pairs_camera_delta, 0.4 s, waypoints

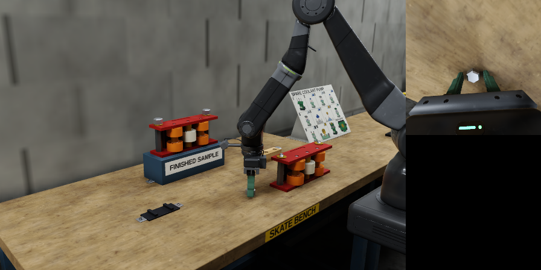R 152 174 1204, 0 96 26, 12 -26 96, 47. Base. Camera 504, -1 -96 -26

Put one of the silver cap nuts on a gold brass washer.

position x=+1 y=+0 z=+0 grip=-47 | base forward=+0 left=+0 turn_left=+0.0
